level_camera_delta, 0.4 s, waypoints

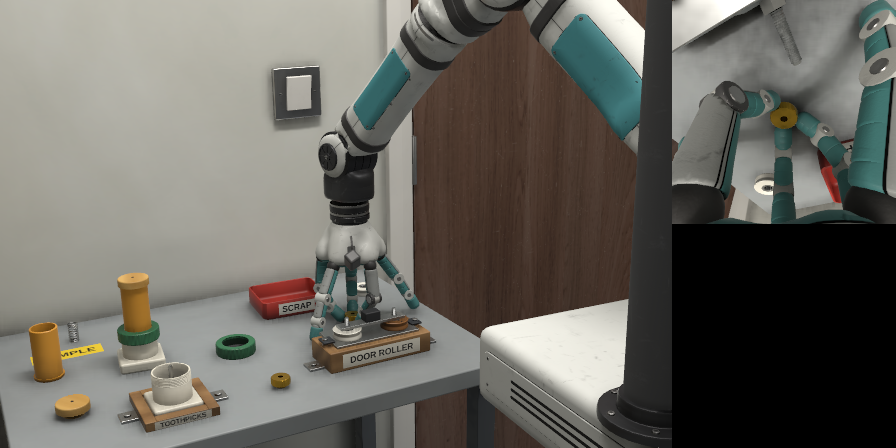R 10 485 1218, 0 100 0, -60 0 80, 23, tips 0 -19 146, 91 -30 145, 11 16 146, -12 15 146, -97 -31 142. Base. Camera 499, -1 27 96, 100 3 0

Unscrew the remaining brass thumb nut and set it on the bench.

R500480499500501500508t500496500i499500500m503505500r498504500l500500500 B500500500
